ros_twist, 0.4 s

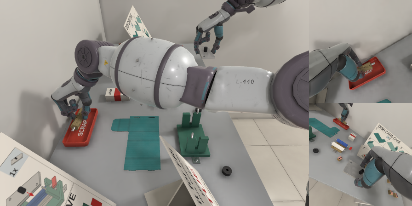R 722 -242 152, 0 0 -100, 93 36 0, 32, tips 22 22 153, 22 92 154, 9 56 78. L 1061 250 61, 0 0 -100, -93 -38 1, 7, tips 21 -39 153, 24 -78 155, 9 -56 78. Camera 652 580 482, 28 -73 -63, -93 -36 -1

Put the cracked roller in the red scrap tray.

right_twist: {linear: {x: 0.000, y: 0.000, z: 0.000}, angular: {x: 0.00, y: 0.00, z: 0.00}}
right_gripper: {position: 0.017}
right_thumb: {thumb_x: 0.000, thumb_y: 0.000, thumb_z: 0.000}
right_index: {index_x: 0.000, index_y: 0.000, index_z: 0.000}
right_middle: {middle_x: 0.000, middle_y: 0.000, middle_z: 0.000}
left_twist: {linear: {x: -0.016, y: 0.004, z: -0.013}, angular: {x: 0.00, y: 0.00, z: 0.00}}
left_gripper: {position: 0.000}
left_thumb: {thumb_x: 0.000, thumb_y: 0.000, thumb_z: 0.000}
left_index: {index_x: 0.000, index_y: 0.000, index_z: 0.000}
left_middle: {middle_x: 0.000, middle_y: 0.000, middle_z: 0.000}
